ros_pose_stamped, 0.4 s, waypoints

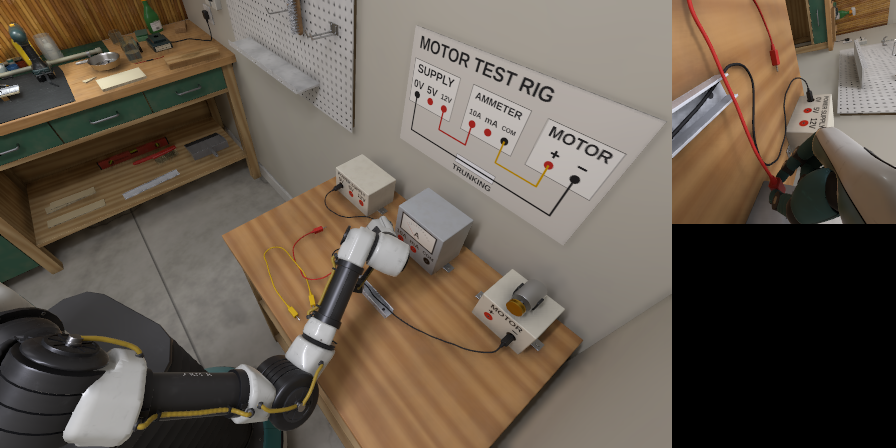R 618 -407 57, 56 -30 -77, 47 88 -1, 2, tips 15 35 124, 16 59 125, 7 44 66, -10 41 58, -22 41 53. Base. Camera 88 -530 767, 57 30 -76, 43 -90 -3
pose: {position: {x: 0.6178, y: -0.4072, z: 0.0567}, orientation: {x: 0.228, y: 0.914, z: -0.084, w: 0.326}}
gripper: {position: 0.0017}
thumb: {thumb_x: 0.0152, thumb_y: 0.0351, thumb_z: 0.1242}
index: {index_x: 0.0161, index_y: 0.0593, index_z: 0.1254}
middle: {middle_x: 0.0066, middle_y: 0.0443, middle_z: 0.0658}
ring: {ring_x: -0.0105, ring_y: 0.0414, ring_z: 0.0581}
little: {little_x: -0.0217, little_y: 0.0409, little_z: 0.0525}
base: {forward: 0.0000, left: 0.0000, turn_left: 0.000}

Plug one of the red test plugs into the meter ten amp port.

pose: {position: {x: 0.6261, y: -0.4122, z: 0.0495}, orientation: {x: 0.228, y: 0.917, z: -0.082, w: 0.317}}
gripper: {position: 0.0003}
thumb: {thumb_x: 0.0161, thumb_y: 0.0398, thumb_z: 0.1227}
index: {index_x: 0.0168, index_y: 0.0540, index_z: 0.1239}
middle: {middle_x: 0.0065, middle_y: 0.0443, middle_z: 0.0660}
ring: {ring_x: -0.0106, ring_y: 0.0416, ring_z: 0.0579}
little: {little_x: -0.0214, little_y: 0.0409, little_z: 0.0524}
base: {forward: 0.0001, left: -0.0001, turn_left: 0.000}
